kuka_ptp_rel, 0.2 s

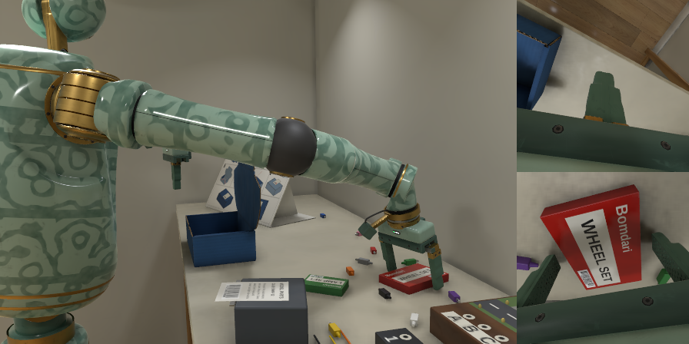R joints 82 43 -90 50 103 -68 32, 642 -430 819, 25 -2 -97, 8 100 0, 109. L joints 101 56 -97 118 122 -103 86, 433 246 952, -1 0 -100, 14 99 0, 0. Torso joints 301. Base. Camera -128 -978 1165, 57 81 -14, 81 -58 -3

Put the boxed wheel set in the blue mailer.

R: PTP_REL {A1 -0.31, A2 -0.21, A3 0.12, A4 -0.48, A5 -0.02, A6 0.39, A7 -0.49}
R: GRIP(80.0)
L: PTP_REL {A1 -0.04, A2 -0.04, A3 0.01, A4 -0.11, A5 0.00, A6 0.01, A7 -0.07}
L: GRIP(0.5)
